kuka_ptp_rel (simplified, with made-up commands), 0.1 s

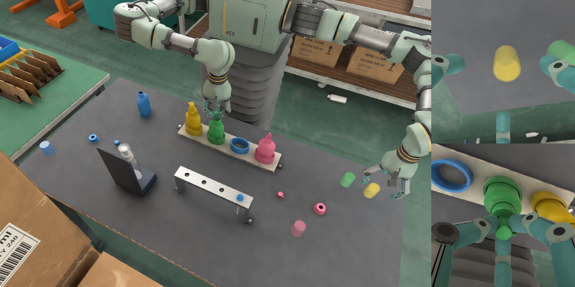R joints 99 8 -97 111 -114 98 -6, 383 38 161, 0 0 -100, -21 -98 0, 12, tips 0 -13 146, 13 7 146, -12 7 146. L joints 114 87 -128 86 -115 91 -100, 356 625 80, 0 0 -100, 32 -95 0, 87, tips 0 50 147, 45 -26 147, -45 -26 147. Torso joints 411. Base. Camera 1011 325 861, -56 -26 -79, -43 90 1

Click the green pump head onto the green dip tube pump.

R: PTP_REL {A1 0.09, A2 0.04, A3 0.09, A4 0.16, A5 0.07, A6 0.07, A7 0.08}
R: GRIP(14.3)
R: SET_thumb({thumb_x 0.0, thumb_y -1.5, thumb_z 0.3})
R: SET_index({index_x 1.3, index_y 1.1, index_z 0.3})
R: SET_middle({middle_x -0.4, middle_y 1.2, middle_z 0.3})
L: PTP_REL {A1 -1.65, A2 -0.50, A3 -0.40, A4 -0.14, A5 1.27, A6 -2.53, A7 1.99}
L: GRIP(66.7)
L: SET_thumb({thumb_x 0.0, thumb_y -3.7, thumb_z -0.1})
L: SET_index({index_x -3.4, index_y 2.1, index_z 0.0})
L: SET_middle({middle_x 3.4, middle_y 2.9, middle_z 0.0})
